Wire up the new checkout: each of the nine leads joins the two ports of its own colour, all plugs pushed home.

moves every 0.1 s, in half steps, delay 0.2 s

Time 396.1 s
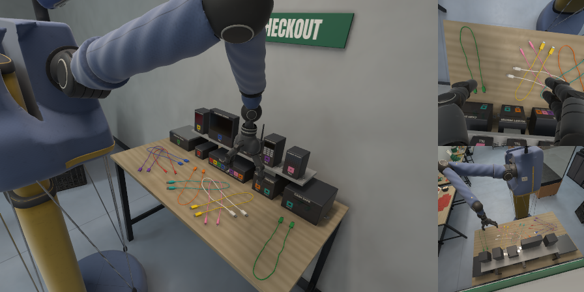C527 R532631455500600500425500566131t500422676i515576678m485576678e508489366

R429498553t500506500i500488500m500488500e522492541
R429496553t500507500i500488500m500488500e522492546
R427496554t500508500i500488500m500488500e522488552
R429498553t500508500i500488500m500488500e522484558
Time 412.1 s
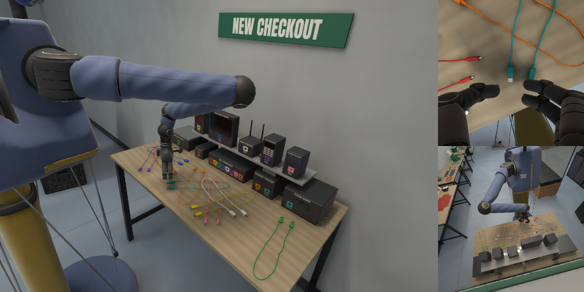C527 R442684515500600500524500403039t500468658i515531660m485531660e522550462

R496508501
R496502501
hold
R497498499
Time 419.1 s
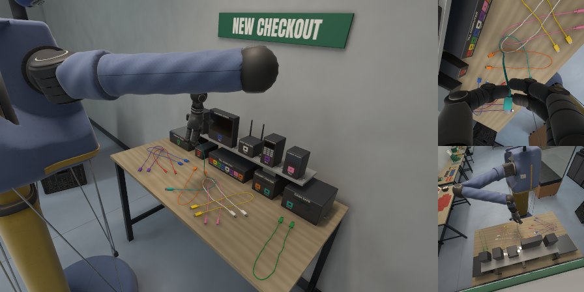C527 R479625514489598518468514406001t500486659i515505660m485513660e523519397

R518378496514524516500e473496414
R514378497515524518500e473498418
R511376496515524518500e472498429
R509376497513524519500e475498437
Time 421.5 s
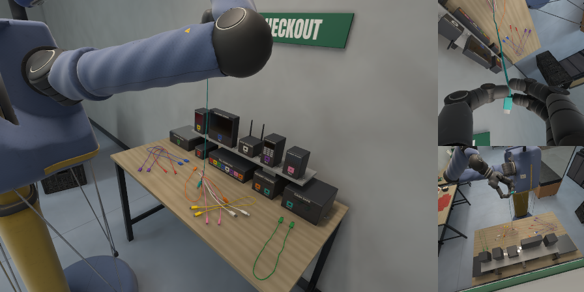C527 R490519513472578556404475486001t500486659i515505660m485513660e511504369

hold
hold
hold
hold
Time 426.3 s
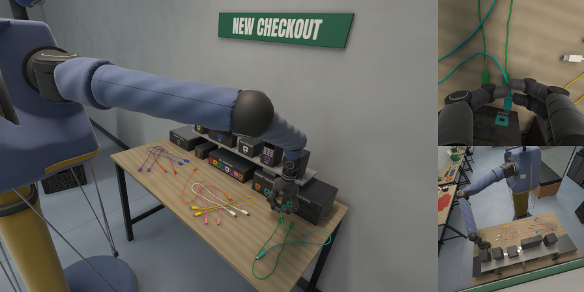C527 R586686458500600499418500558000t500486659i515504660m485513661e522545388

R500502506502516487500
R499498503503512489500t500504498i500498499
R502496506t500503499i500499500m500497499
hold
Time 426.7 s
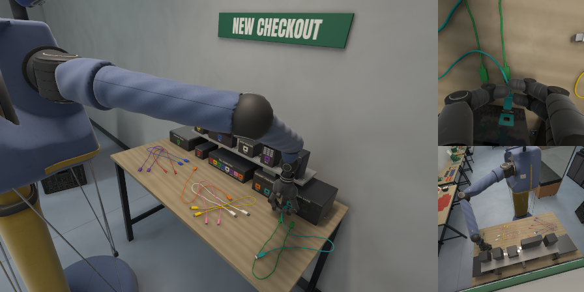C527 R588688461508600500426506567000t500486659i515504660m485513661e522546386

R501498504
Rm500496498
hold
hold
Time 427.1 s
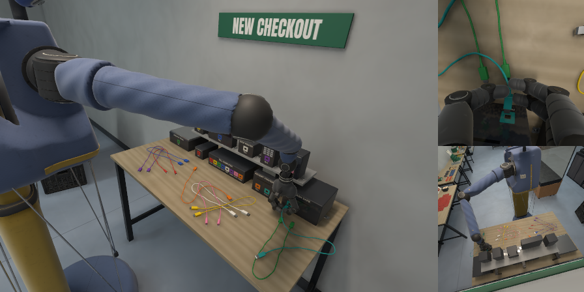C527 R589689462510600501427507568001t500486659i515504660m485513661e522546387

hold
hold
R497494499
hold
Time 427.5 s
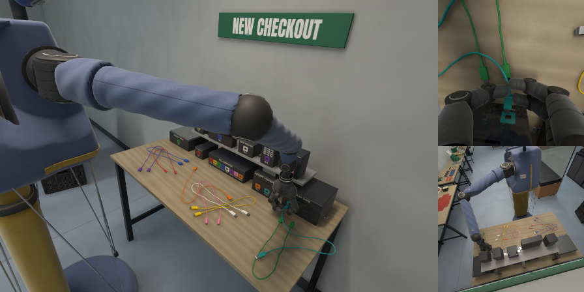C527 R589688461510600501427507568001t500486659i515504660m485513661e522546387

hold
R497490505498498501500
R497488509496496499500
R502492512496496499500
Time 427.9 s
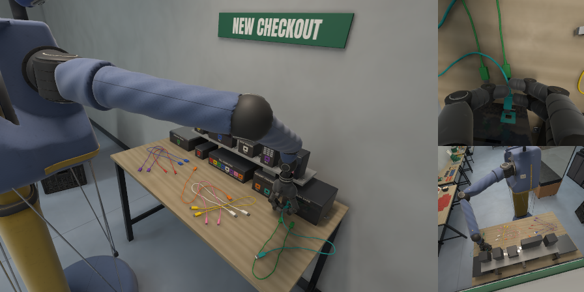C527 R589688461510600500426507567001t500486659i515504660m485513661e522546387

R505500509
R505504509
R504504507
R504500505
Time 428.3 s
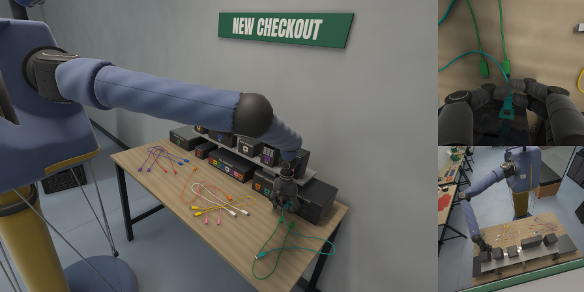C527 R590688464510600499425508566001t500486659i515504660m485513661e523547391

hold
R496494501
R496494501
R498494501
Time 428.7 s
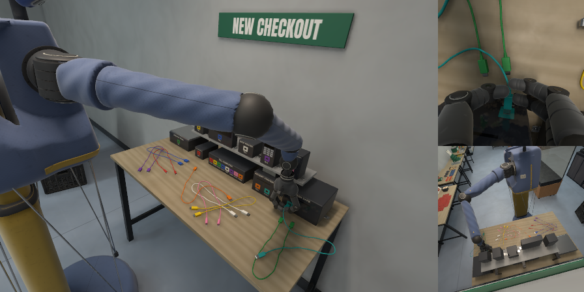C527 R591689464510600499425508566001t500486659i515504660m485513661e523547392

hold
hold
R501496504t500504498i500498499
R505496509t500507496i500495497m500493497
R506494511t500510494i500493496m500491495
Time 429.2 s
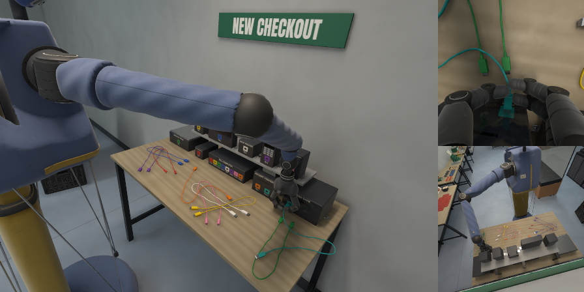C527 R591688465510600499425508566001t500486659i515504660m485513661e523547392

R506494513t500511493i500492495m500489495
R508494512t500513492i500491494m500488493
R511494513t500514491i500489493m500486492
R511494515t500516490i500488492m500484491
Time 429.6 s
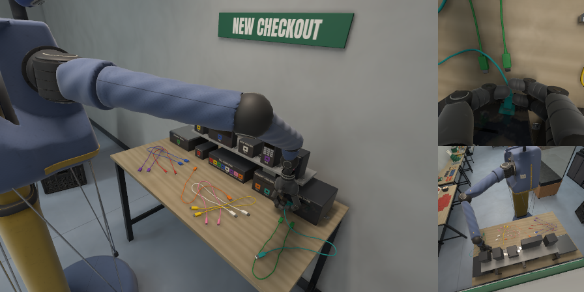C527 R593688466510600498425508566000t500487658i515503660m485513661e524547395

R512494517t500518488i500486491m500483490
R511494515t500519487i500485490m500481489
hold
hold
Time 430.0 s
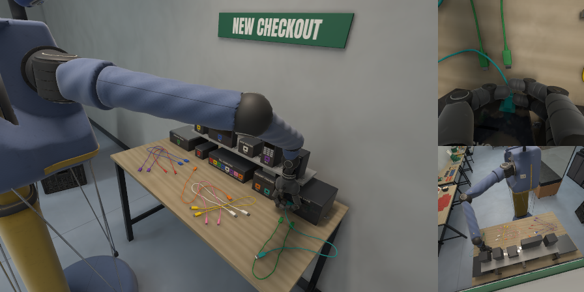C527 R594688467509600498425508566000t500488658i515503660m485513661e524548396

R506492511
R501492508t500510492i500495494m500489493
R497492505t500495498i500513499m500505497
R495490504t500482500i500525500m500516499
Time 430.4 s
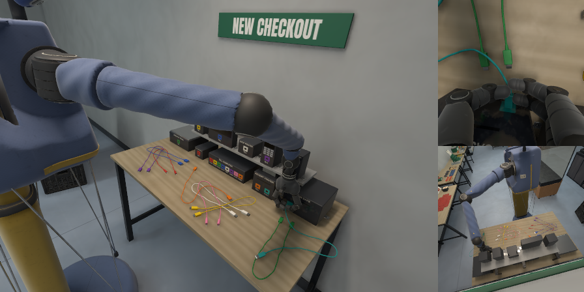C527 R594689467510600498425508566000t500488658i515503660m485513661e524548396

R493488504t500479502i500527502m500518500
R492486503t500480503
R491480497t500492501i500508501
R488470489501498502500t500499500i500502500m500502500
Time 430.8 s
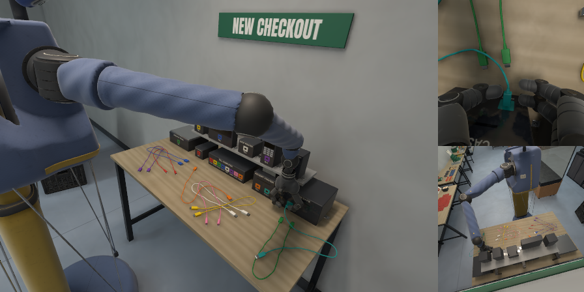C527 R593687468510599499425508566038t500468659i515528660m485529660e524547395

R478462478500488506500t500503499
R466458467499478511500m500499500
R458458451500474513500
R450462432500470513500e485482444
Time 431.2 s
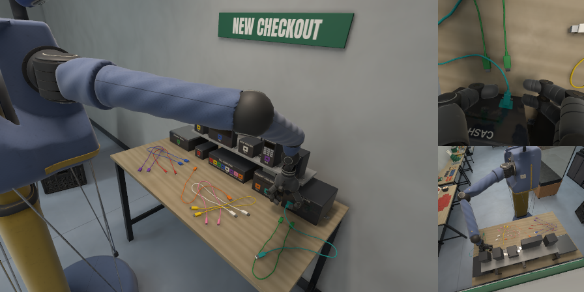C527 R589681463506600499420505559040t500468658i515530660m485531660e522544388

R446474419499458509500e477484432
R443484412499442504500e469490420
R444492407499426503500
R445494405501416502500
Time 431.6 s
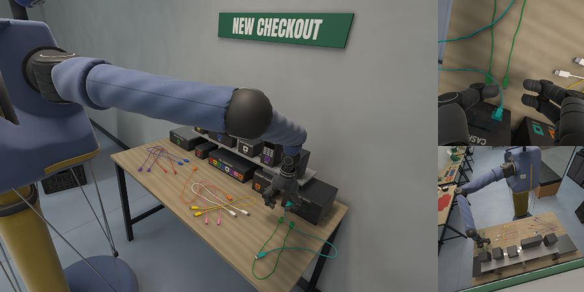C527 R578675447500600500405500531040t500468658i515530660m485530660e516540370

R446498406501414502500
R445500405498414501500
R444506409498414501500
R447514412500412500500
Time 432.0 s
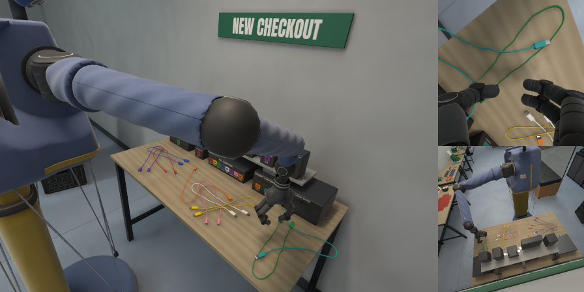C527 R567675426500600500405500467040t500468658i515530660m485530660e505541350

R452528421500412500500
R459538434500414500500
R467540452498412501500
R477532468500412500500
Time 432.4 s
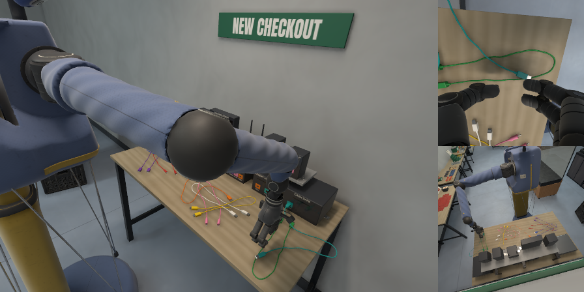C527 R557681408500600500445500416040t500468658i515530660m485530660e495543336

R485522480500412500500
R489512485500414500500
R493504492500422500500
R494500496500436500500
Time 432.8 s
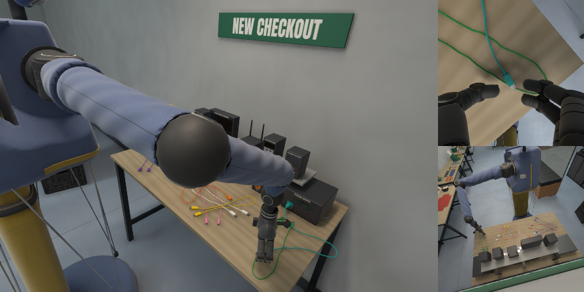C527 R554687403500600500508500400040t500468658i515530660m485530660e493543334

R496498499500462500500
hold
hold
hold
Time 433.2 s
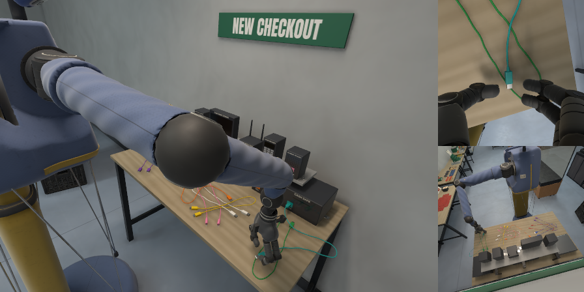C527 R553688403500600500538500408040t500468658i515530660m485530660e493543334

hold
R516504509500506500500t500504500i500496500m500496500
R534514520500512500500t500511500i500489500m500489500
R541518527500514500500t500505499i500496499m500496499
R537518521499512498500t500501500i500498500m500498500
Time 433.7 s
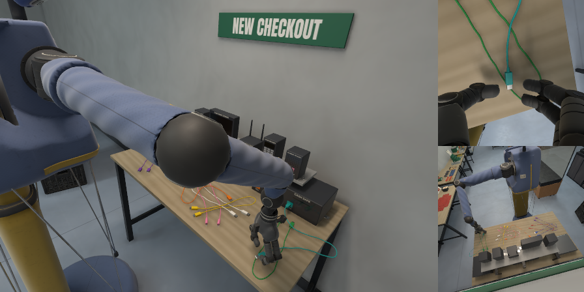C527 R556689404499600500535500406036t500470658i515529660m485529660e496543338

R522518514t500500501i500496500m500496500
R506518504t500501501
R498514501t500503500
R497510499t500502498i500498499m500498499
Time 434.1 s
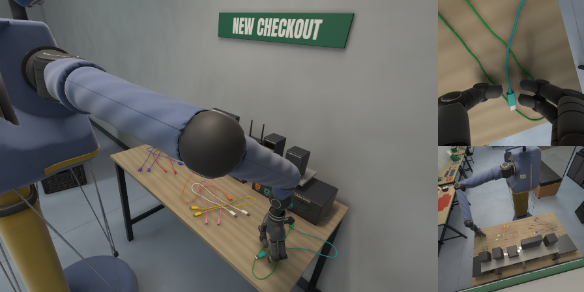C527 R563694408499600500529500404026t500474659i515523660m485522660e501544344

R498508501t500510495i500493497m500493497
R498504501t500502500i500499500m500500501
R496500501500490500500t500502499i500497499m500497499
R494498500500478500500t500498503i500503502m500503502
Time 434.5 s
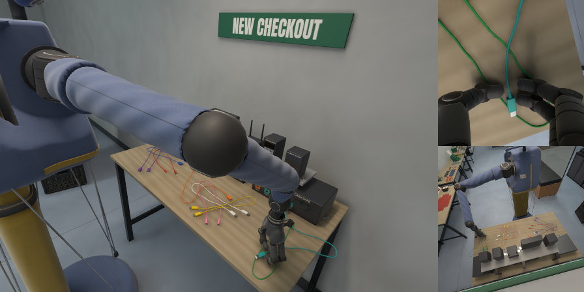C527 R563697408500600500529500404014t500481656i515517658m485517658e502545345

R492496501500472500500
R494496500500474500500
R496496499500484500500t500499501
hold
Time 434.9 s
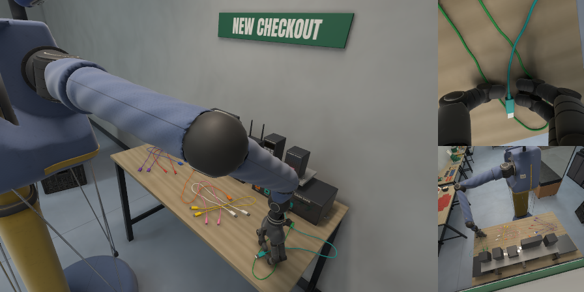C527 R562697408500600500543500410016t500480658i515519660m485519660e502545345

hold
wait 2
R496498499t500505500i500495500m500495500
R493496498
Rt500505500i500495500m500495500
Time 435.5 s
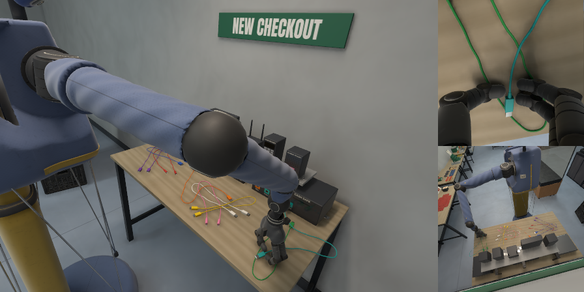C527 R562697408500600500547500412016t500480659i515518660m485518660e502545345

Rt500504500i500495500m500495500
Rt500504500i500495500m500495500
Rt500499500i500495500m500500499
Ri500495500m500501500
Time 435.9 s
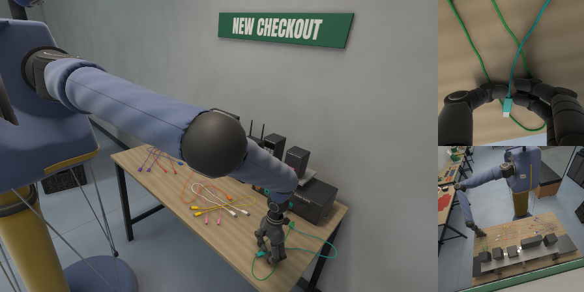C527 R562697408500600500547500412005t500485659i515512660m485513661e501545344

Ri500495500
Ri500495500
Rt500501500i500498500
Rt500503499i500499499m500498499
